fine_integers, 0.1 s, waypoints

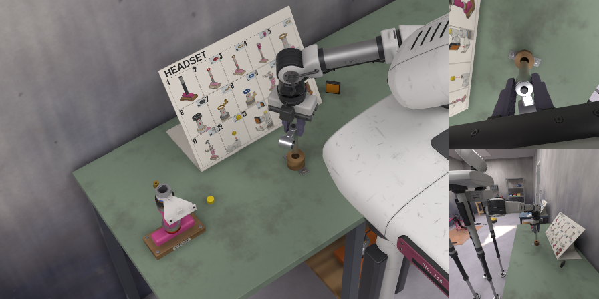R 644 -58 145, 3 -5 -100, -86 -50 0, 25. Base. Camera -290 649 1398, 59 -31 -75, -56 -83 -9
64369,-5770,14462,26961,-15500,790,2500,0,0,0

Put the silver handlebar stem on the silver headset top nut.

64532,-1396,19358,27924,-13809,647,0,-9,-6,-1
